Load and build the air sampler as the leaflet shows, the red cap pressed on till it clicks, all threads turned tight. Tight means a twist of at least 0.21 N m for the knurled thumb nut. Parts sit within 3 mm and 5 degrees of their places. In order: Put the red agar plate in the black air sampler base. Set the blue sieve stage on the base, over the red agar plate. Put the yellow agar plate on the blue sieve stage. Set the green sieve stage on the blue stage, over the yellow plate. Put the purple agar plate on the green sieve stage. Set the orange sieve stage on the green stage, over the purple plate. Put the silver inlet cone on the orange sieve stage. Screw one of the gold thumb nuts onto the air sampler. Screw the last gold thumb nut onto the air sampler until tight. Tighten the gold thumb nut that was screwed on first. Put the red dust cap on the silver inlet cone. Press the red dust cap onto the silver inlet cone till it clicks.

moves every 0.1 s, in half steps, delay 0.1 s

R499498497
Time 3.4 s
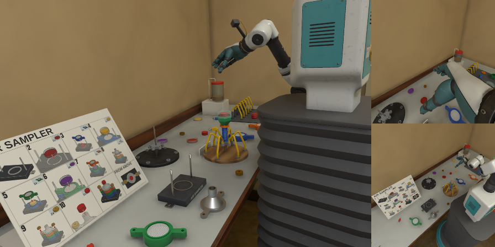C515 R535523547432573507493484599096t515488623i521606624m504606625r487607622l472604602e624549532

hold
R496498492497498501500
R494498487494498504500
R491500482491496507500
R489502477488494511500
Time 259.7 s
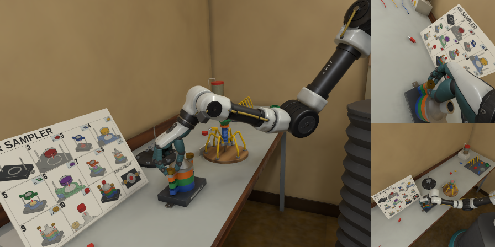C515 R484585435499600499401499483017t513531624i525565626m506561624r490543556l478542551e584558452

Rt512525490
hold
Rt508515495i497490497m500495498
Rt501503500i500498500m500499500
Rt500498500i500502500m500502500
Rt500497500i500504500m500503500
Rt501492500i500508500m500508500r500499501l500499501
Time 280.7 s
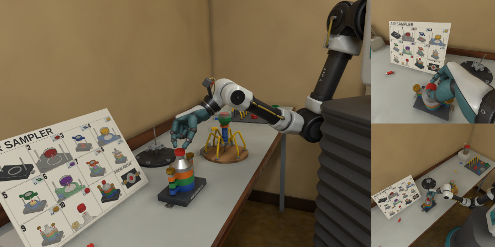C515 R492571449470579446412500548007t515530624i515561626m506544574r490541566l479539559e601569467

Rt500504500i500494500
Rt500504500i501494500
Rt500505500
Rt500505500
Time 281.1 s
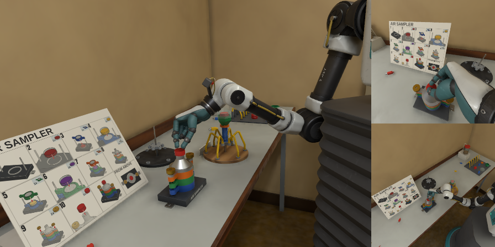C515 R492571449470579446412500548000t515535624i516554626m506544574r490541566l479539559e601569467

R501498498t500505500i500498499
R501504498t500505500
R501510498t500503499i500496499
R503514499t500504498i501494498m500500497r500500498l500500498
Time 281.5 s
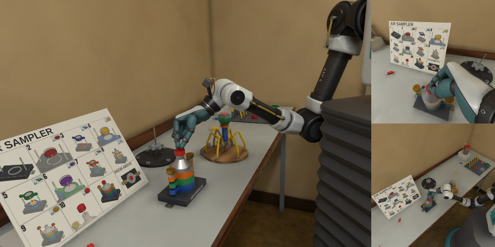C515 R492571449470579446412500548000t515539625i517552626m506544574r490541566l479539559e601569467

R501518496t500509496i502489496r500500497
R499524496t501520491i504478490m500500497l500500497
R499528496t502531485i506469483m500500497r500500497
R499534496t502531485m500500497r500500497l501501498
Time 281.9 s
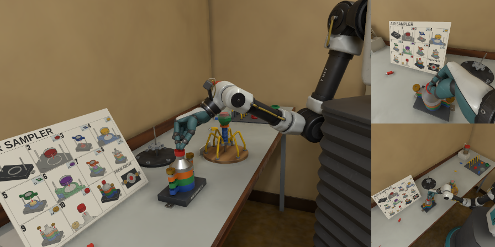C515 R492573449469578446412499548000t517540624i517550625m506544571r490541563l478539557e602569467

R498538493i506469482m500500497l501501498
Rt501530485m500500497r500500497l501501498
Rm500500497l500500498
Rm500500497r500501497l500500498
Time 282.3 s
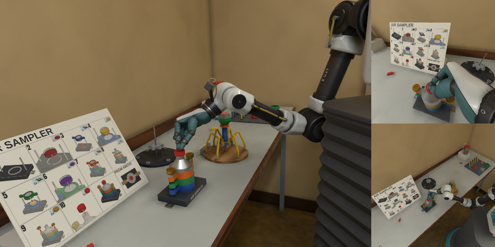C515 R492573449468577445412497548000t519541624i517549625m506544567r490541560l479540554e602569467

Rm500500497l500500498
Rr500501498l500501498
R498534493t500526488i505475487m500501498
R500528494t499522491i504479490r499501499l500501499
R499518496t498519493i503482492m500501499r499501499
R501504496t498515495i502486494
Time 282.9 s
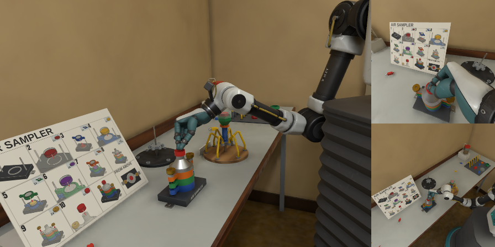C515 R492573449468578445412498548000t519541624i517549625m506545563r490542557l478541552e602569467

R501494496t498511496i502490496
R501486496t497509497i500491497m500500501r500500501l500500501
R503484497t497506498i497493497m500499502r500500502
Rt498495500i498504500m500499505r500499504
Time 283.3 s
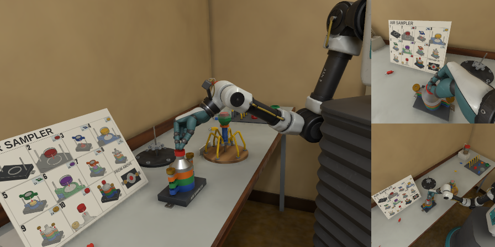C515 R491572449471579446412500548000t517541624i519551626m506545563r490542556l478542551e601569467

R503494499t498482500i497519501m500498508r501497505l500499504
Rt498480500i497524501m500499508r500499505l501498506
Rt499483500i498522500m500500506r500500504l501498506
Ri499512499m500500502r500500504
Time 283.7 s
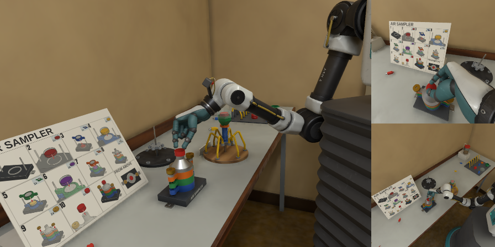C515 R492571449470579446412500548011t515527625i516563627m506543571r490540562l478540555e601569467

Rm500500502r500500502
Rr500500502l500500501
Rr500500501
hold
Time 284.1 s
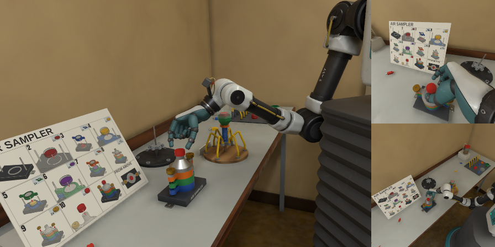C515 R492571449470579446412500548026t515518625i515575626m506543574r490541566l478539559e601569467

R503502499
R503510499
R502518501
R502522501
R502516501
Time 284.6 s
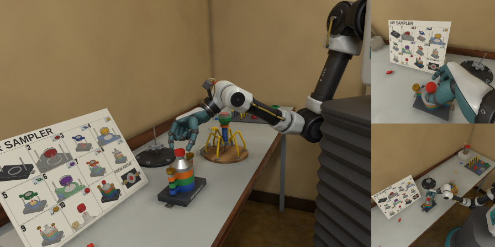C515 R492573449470579446412500548026t515518625i515575626m506543574r490540566l478539559e602569467

hold
hold
R501498498
Rt500511500i500493500
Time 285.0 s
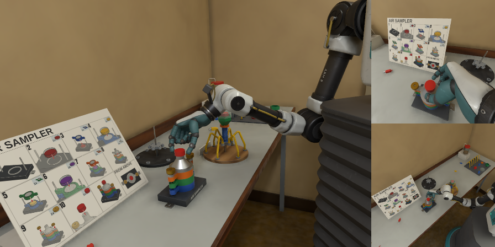C515 R492576449470579446412500548026t515518625i515575626m506543574r490540566l478539559e603569467

hold
Rt500506500i500493500
Ri500496499
Rt501505499i501494499m500500499
Rt501510498i501490498m500500497r500500497l501500498
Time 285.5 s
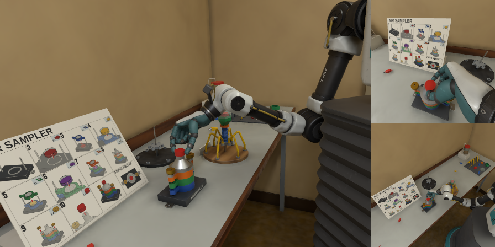C515 R492576449470579446412500548016t514524625i515569626m507543574r490540566l478539559e603569467

Rt502513497i502488497
Rt501513497m500500497r500500497l501500497
Rt501514497i501488497m500500497r500500497l501500497
R501494498i501488497m500500497r500500497
R501492498m500500497r500500497l500500498
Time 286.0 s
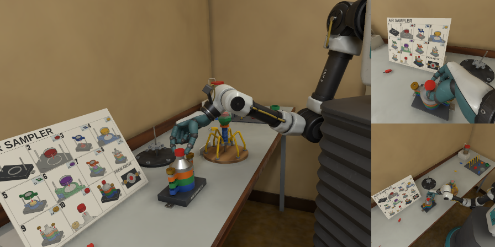C515 R492576450470579446412500548015t514525625i515568625m507543571r490540562l479539556e603569467

R501490498t502513497m500500497r500500497l500500498
hold
R503490499m500500497r500501497l500501498
hold
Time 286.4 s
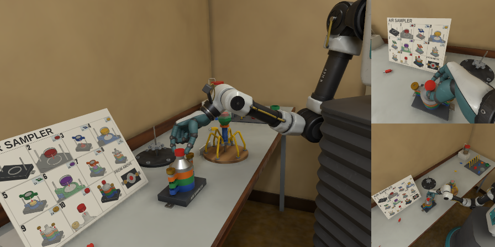C515 R492575449471579446412500548015t514525625i515568625m507543567r490540559l479539554e602569467

hold
Rm500501498r499501499l500501499
Rt502510498i501491498
Rt501503499i501497499m499500500r500501500
Rt500499500i500501500m500499501r501499500l500499501
Rt500497500i500503500
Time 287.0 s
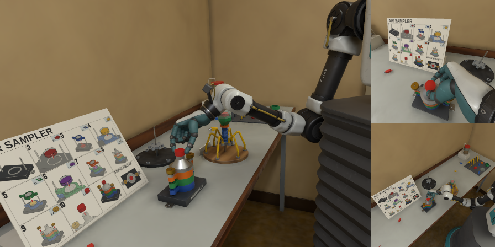C515 R492575449471579446412500548016t513525625i515568625m507544564r490542557l478541552e602569467

Rt501495500i500505500
Rt501491500i500509500m500500505r500499504l500500502
Rt501494500i500506500m500500506l500500503
Rt501497500i500503500m500500506r499502505
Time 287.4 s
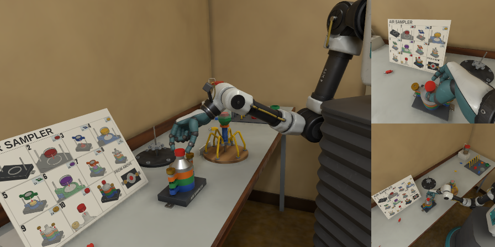C515 R492574450470579446412499548023t514520625i515574625m507543565r491540558l478540553e602569467

Rm500501505r499501504
Rr499500504l500500502
R501496498t501508500i501494500m500500503r500499504l501499504
R503486499t501504500i501495500
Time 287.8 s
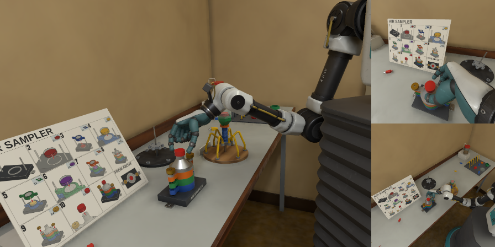C515 R492575450470579446412500548028t515517625i515577625m507544573r490541563l478540556e602569467

R504472501t501507499i501494499m499500500r500500501l501499501
R506450506t500504500i500496500m499500500l500500501
R509438516t500494500i500506500
R522448539t499480500i499520500m500500501
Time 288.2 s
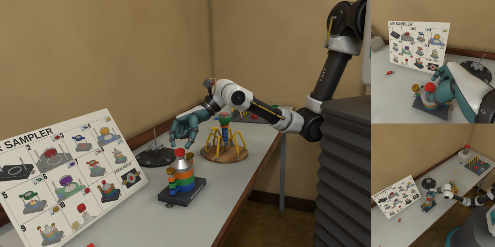C515 R492570450470579446412500548018t516524624i516570625m506543574r490540566l479539559e601569469

R535470565t500469500i500530500
R544490581t500473499i500525499
R545498585500500500500t500482498i500515498
R542504576t500492498i500506498
